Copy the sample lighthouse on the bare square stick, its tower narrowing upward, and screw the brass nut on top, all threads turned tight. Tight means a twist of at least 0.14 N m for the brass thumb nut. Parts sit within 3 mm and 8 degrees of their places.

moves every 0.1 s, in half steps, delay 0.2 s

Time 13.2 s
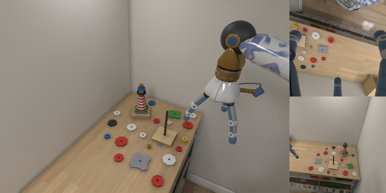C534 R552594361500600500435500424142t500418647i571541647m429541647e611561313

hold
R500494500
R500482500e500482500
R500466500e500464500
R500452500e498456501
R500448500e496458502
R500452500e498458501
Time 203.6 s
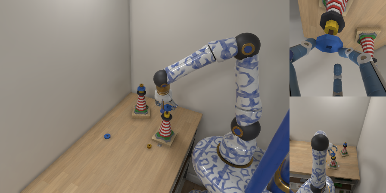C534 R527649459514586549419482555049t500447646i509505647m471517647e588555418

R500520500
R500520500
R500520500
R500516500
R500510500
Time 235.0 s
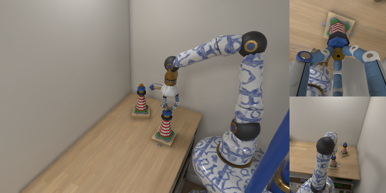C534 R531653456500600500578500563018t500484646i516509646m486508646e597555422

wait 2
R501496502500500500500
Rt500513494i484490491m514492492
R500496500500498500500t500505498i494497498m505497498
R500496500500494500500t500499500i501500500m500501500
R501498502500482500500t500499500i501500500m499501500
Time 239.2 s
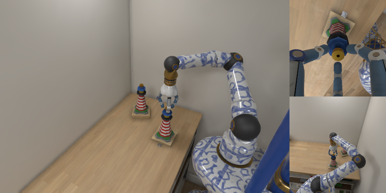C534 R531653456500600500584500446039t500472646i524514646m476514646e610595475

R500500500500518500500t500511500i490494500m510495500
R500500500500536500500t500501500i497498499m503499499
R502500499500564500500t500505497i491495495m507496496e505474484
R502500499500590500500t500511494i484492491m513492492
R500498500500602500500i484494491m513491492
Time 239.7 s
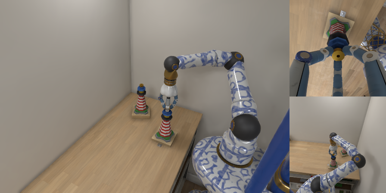C534 R531653456500600500570500429022t500481647i518509647m484510646e611591473

R499496498500604500500t500512494i483493491m514490492e504454464
R499498498501604502500t500513493i481493489m516489490
R499498498500604500500t500514492i480492489m517489489
R499496498500604500500t500514493
R500496500500604500500i481493490e495456455
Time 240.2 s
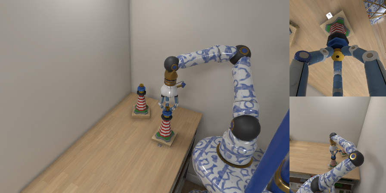C534 R531653456500600500482500402019t500482645i516507645m485509645e612578462

R500496500500602500500
R500496500500602500500
R500496500500604500500
R500496500500604500500e484464447
R500496500500604500500
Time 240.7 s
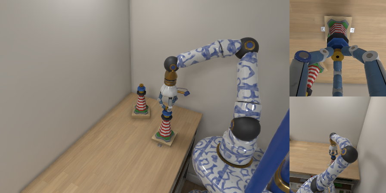C534 R531653456500600500408500460019t500483645i515508645m485509645e609566448

R500496500502604499500
R500496500502602499500e481476449
R500496500501602502500
R502496499501604502500
R502496499500604500500e483486464
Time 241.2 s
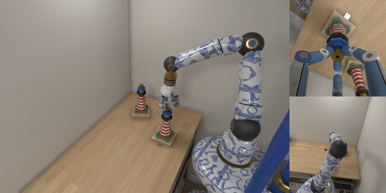C534 R531653456500600500416500555019t500483645i515508645m484509645e603559434

R500496500500602500500i481493489m517488489
R501496502500602500500
R502496499500604500500
R502496499500604500500
R502496499502604499500e493496486
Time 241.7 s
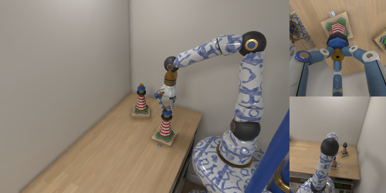C534 R531653456500600499500501600019t500483645i515509645m484508645e598556426

R502496499502602499500
R502496499500602500500
R504496498500596500500
R504496498500560500500
R502496499500522500500
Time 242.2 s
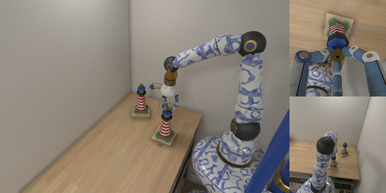C534 R531653456500600500583500556019t500483645i515509645m484508645e596555422

hold
hold
R503496496500496500500t500510495i485495493m514491493
R503496496500492500500t500504499i495498498m505497498
R503496496500482500500t500499500i501500500m499500500
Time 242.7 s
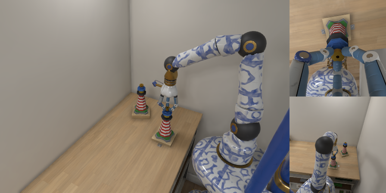C534 R531653456500600500592501540019t500483645i515509645m484508645e596555422

R502496499500464500500t500499500i501500500m499501500
R502498499499434498500t500499499i501501499m498501499
R502500499499408498500t500499499i501501499e508502516
R500500500500398500500t500494499i505503499m495503500
R500500500500396500500t500493500i507504500m495504501
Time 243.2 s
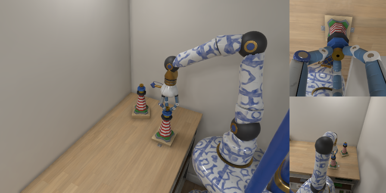C534 R531653456500600500570500572024t500480646i517510646m482509645e597555423

R500500500500396500500t500494501i506503501e512506519
R500500500498396501500m497502501
R503500501498398501500
R500500500500396500500t500499501m499501501e516508530
R500500500500396500500
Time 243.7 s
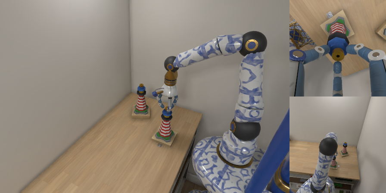C534 R531653456500600500478500598038t500473646i524514646m477513646e600556427

R501500502500396500500e521516541
R500500500500396500500
R500500500499396498500
R500500500499398498500e520526552
R500500500500398500500
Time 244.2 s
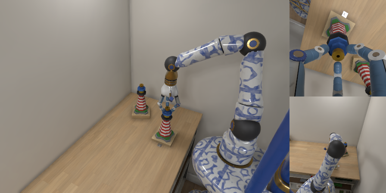C534 R531653456500600500406500535040t500472647i524514646m476514647e605561439

R500500500500396500500
R499500498500396500500e517540559
R500500500500398500500
R500500500500398500500
R499500498500396500500
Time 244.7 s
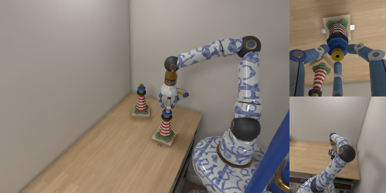C534 R531653456499600500419499441040t500472647i524514646m476514647e611570454

R499500498499396498500e503550550
R500500500500396500500
R498500501500396500500
R500500500502396499500
R500502500500398500500e495550539
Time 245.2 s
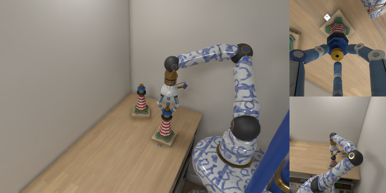C534 R531653456499600499505500400039t500472647i524514646m476514647e612583467

R500500500500398500500
R500500500500404500500
R500500500500440500500
R500500500500478500500
hold
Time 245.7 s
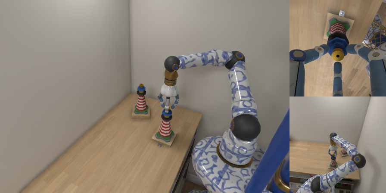C534 R531653456500600499582500443039t500472647i524514646m476514647e611594474

hold
R500500500500504500500t500503500i498499501m503498500
R500500500500508500500t500509500i493496501m508496500
R500500500500518500500t500513500i490494500m511494500
R500500500500534500500t500506499i494496499m505497499e501488493
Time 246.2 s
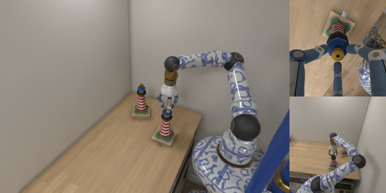C534 R531653456500600500584500445037t500474647i524514647m477513647e611594474

R502498499500564500500t500506497i492495496m508495496
R502498499500590500500t500510495i487493493m513491492
R500498500500602500500t500514494i484492492m516489491e503454467
R500498500500604500500t500515493i483492491m517489490
R502498499500606500500t500516492i481490489m519488488
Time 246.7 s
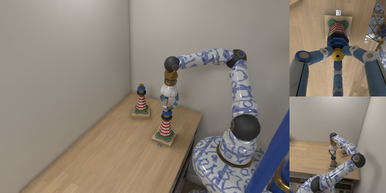C534 R531653456500600500541500409020t500482646i516508646m485509646e612586469

R502498499500606500500t500516492m520487488e499454460
R502498499500604500500
R502496499500604500500
R502496499500604500500
R502498499500604500500e489460449
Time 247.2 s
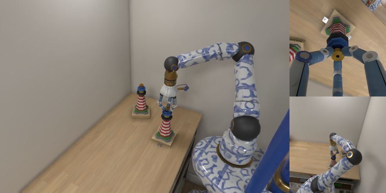C534 R531653456500600500446500416019t500483646i515509646m485509646e611572457

R502498499500604500500
R502496499500604500500
R501496497500604500500
R501498497500602500500e481472449
R501498497500602500500
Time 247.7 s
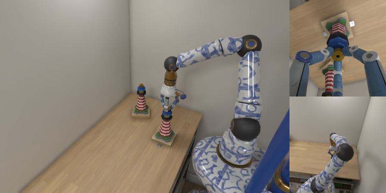C534 R531653456500600500400500500019t500483646i515509646m485509646e606562441

R502496499500604500500
R501496497500604500500e481484458
R501496497500604500500
R502498499500604500500
R499498498500604500500
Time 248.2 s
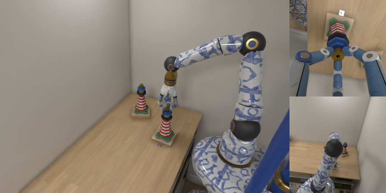C534 R531653456500600500445500583019t500483646i515509646m485509646e601557430

R499496498500604500500e489494479
R500496500502604499500
R500496500502604499500
R500496500500604500500
R500496500501604502500
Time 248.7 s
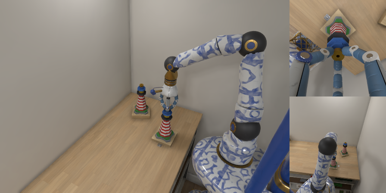C534 R531653456500600500540500592019t500483646i516509646m485509646e597555424

R500496500503596501500
R500496500500560500500
Re503500505
Rt500514493i484491491m516488490
Rt500511495i487492493m513490492
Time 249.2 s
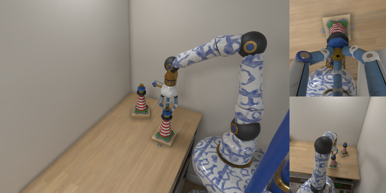C534 R531653456500600499592501539019t500483646i516509646m485509646e596555422

Rt500508496i490494495m510492494
Rt500503498i496498498m504498498
R502498499500494500500t500500499i500501500m500501500
R502498499500482500500t500499500i501501500m499501500
R500498500500466500500t500499500i501501500m499501500
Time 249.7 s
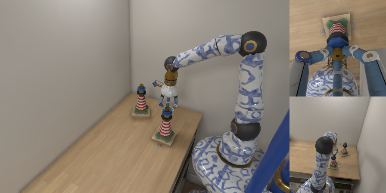C534 R531653456500600499591501541022t500481646i517509646m484509647e596555422

R500498500500436500500t500498500i502501500m498501500
R500500500500408500500t500495500i505502500m495503500
R500500500500398500500t500493500i508504500m493504500e509504513
R500500500500396500500t500494500i505503500
R501500502500396500500
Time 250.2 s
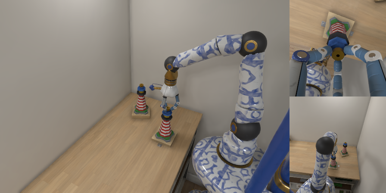C534 R531653456500600500547500588033t500476646i522512647m479512647e598555424

R502500499500396500500e514504522
R502500499500396500500
R500500500500396500500
R500500500499396498500e516512535
R500500500499398498500
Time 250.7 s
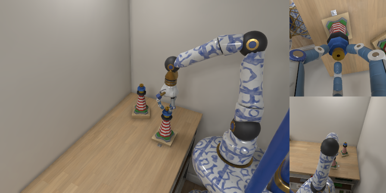C534 R532653456499600500451500587039t500472646i524514647m476514647e601556429

R501500502498398501500e521518545
R500500500500396500500
R500500500500396500500e520526552
R499500498499396498500
R498500501500396500500
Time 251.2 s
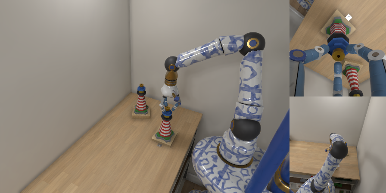C534 R532653456500600500400500507039t500472646i524514647m476514647e607562441

R500500500500396500500e518540556
R500500500500398500500
R500500500500396500500
R500500500500396500500
R500500500499396498500e504548552
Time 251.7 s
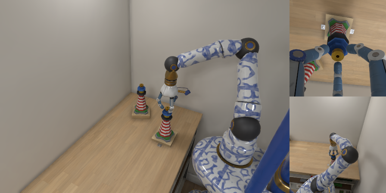C534 R531653456499600500439499421039t500472646i524514647m476514647e611572456

R500500500499398498500
R499500498500398500500
R500500500500396500500e501550540
R500500500500396500500
R500502500500396500500
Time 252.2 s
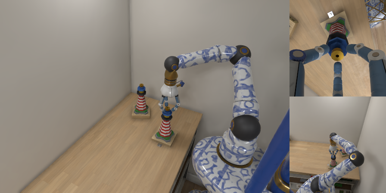C534 R532653456500600499533499406039t500472646i524514647m476514647e612585469

R499500498500404500500e492546529
R500500500500440500500
hold
hold
hold
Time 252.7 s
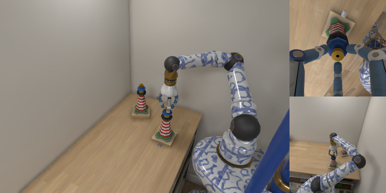C534 R531653456500600499584500446039t500472646i524514647m476514647e611595475

R500500500500502500500t500502500i497499500m503498500
R500500500500506500500t500508500i493496500m507495500
R500500500500518500500t500511500i490494500m511494500
R500498500500536500500m507496500
R500498500500564500500t500504498i493496497m507496497
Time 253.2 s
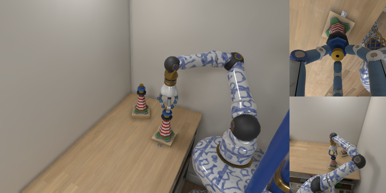C534 R531653456500600499581500441026t500479647i519511647m482510647e611594474

R502500499500590500500t500509495i488493493m512492493e505460475
R502500499500602500500t500514492i481491488m518488488
R500498500500604500500t500515492i480491488m519488487
R500496500502604499500
R500496500500604500500i481492489m518488488e499454458
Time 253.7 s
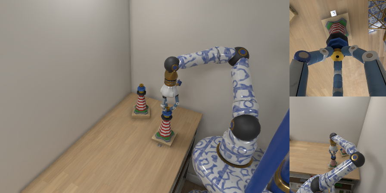C534 R531653456500600499512499401019t500482645i516507645m485509646e612582466

R502496499500604500500
R502496499500604500500
R500496500500604500500e490458451
R502496499500604500500
R502496499500604500500
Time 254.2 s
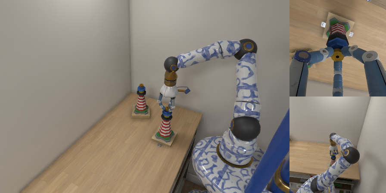C534 R531653456500600499424500436019t500482645i515508645m485509646e610570453

R502496499502604499500e483464446
R502496499502604499500
R502496499500602500500
R502496499500602500500i481493489m518486488
R503496501500604500500e481480456
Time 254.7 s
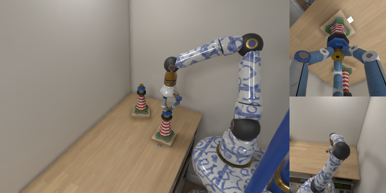C534 R531654456500600500404500528019t500483645i515508645m485509646e605560439

R502496499500604500500
R502496499500604500500
R502496499500604500500e486490469
R504496498500604500500
R504496498500604500500
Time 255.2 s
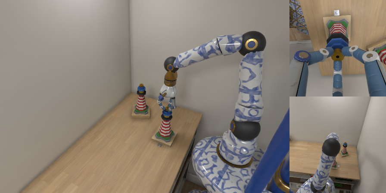C534 R531654456500600500471500596019t500483645i515508645m485509646e600556428

R504496498500604500500
R504496498500602500500
R504496498499602498500
R504496498499604498500e495498494
R504496498500598500500
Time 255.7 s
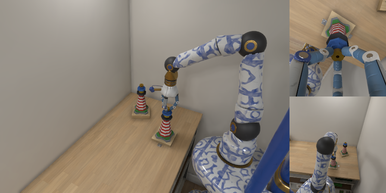C534 R531654456499600500564501577019t500482645i515508645m485509646e597555423

R504496498502560499500
hold
hold
hold
Rt500507497i490497495m510493495
